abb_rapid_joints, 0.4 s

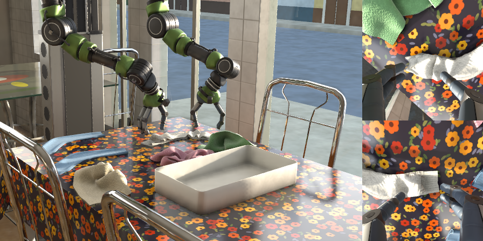R joints -38 9 65 41 -62 100, 396 103 836, 0 0 -100, 21 -98 0, 70, tips 0 -44 146, 12 43 146, -12 43 147. L joints 20 14 59 20 -107 31, 452 316 836, 0 0 -100, -63 -78 0, 70, tips 0 44 145, 12 -43 147, -12 -43 147. Torso joints 813. Base. Camera 2038 -905 1391, -79 55 -26, 56 83 2
T_ROB_R: MoveAbsJ [-37.7,9.2,64.9,41.1,-61.5,99.6], vmax, fine, tool0;
T_ROB_R: g_MoveTo 70.1;
T_ROB_R: Set_thumb [0.0,-44.1,145.6];
T_ROB_R: Set_index [11.5,43.0,146.5];
T_ROB_R: Set_middle [-11.5,43.2,146.8];
T_ROB_L: MoveAbsJ [19.7,13.8,58.6,20.3,-106.8,31.2], vmax, fine, tool0;
T_ROB_L: g_MoveTo 70.0;
T_ROB_L: Set_thumb [0.0,44.4,145.5];
T_ROB_L: Set_index [11.5,-42.8,146.9];
T_ROB_L: Set_middle [-11.5,-42.5,146.6];
Set_torso [812.9];
Set_base [0.0,0.0,0.0];

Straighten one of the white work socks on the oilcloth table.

T_ROB_R: MoveAbsJ [-33.3,3.0,74.5,41.2,-69.5,94.8], vmax, fine, tool0;
T_ROB_R: g_MoveTo 63.5;
T_ROB_R: Set_thumb [0.0,-38.5,145.1];
T_ROB_R: Set_index [11.5,38.5,146.0];
T_ROB_R: Set_middle [-11.5,38.6,146.3];
T_ROB_L: MoveAbsJ [19.6,14.0,58.3,20.4,-106.7,31.3], vmax, fine, tool0;
T_ROB_L: g_MoveTo 56.0;
T_ROB_L: Set_thumb [0.0,37.5,145.6];
T_ROB_L: Set_index [11.5,-37.3,146.9];
T_ROB_L: Set_middle [-11.5,-36.5,146.6];
Set_base [-0.1,0.0,0.0];
